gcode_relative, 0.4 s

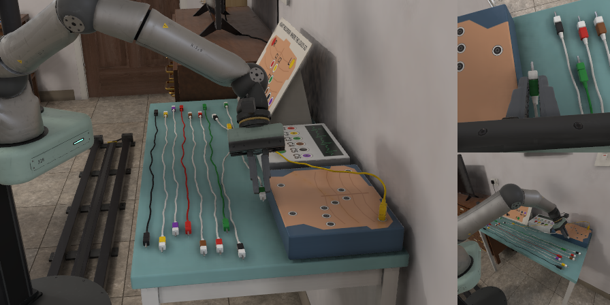R 738 -26 75, 34 -50 -80, -89 -44 -10, 11. Base. Camera 1130 -918 567, -42 82 -39, 89 45 -3

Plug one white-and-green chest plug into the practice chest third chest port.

G91 G1 X26.0 Y8.9 Z67.5 A22.4 B-4.5 C-19.5 S0.2
